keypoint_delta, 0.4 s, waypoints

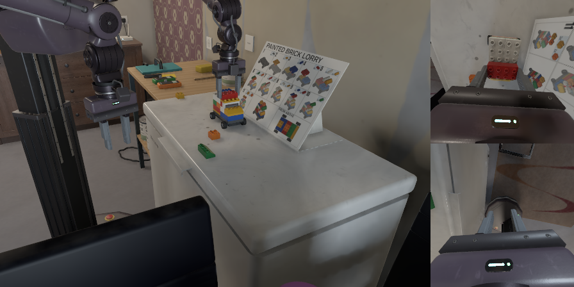R -242 353 689, 0 100 0, -75 0 -67, 38. L 49 361 1093, 0 100 0, 90 0 43, 62. Base. Camera 475, 0 46 89, 100 0 0

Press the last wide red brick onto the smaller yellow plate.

R501500500 L499512502489501496509501505 B500500500
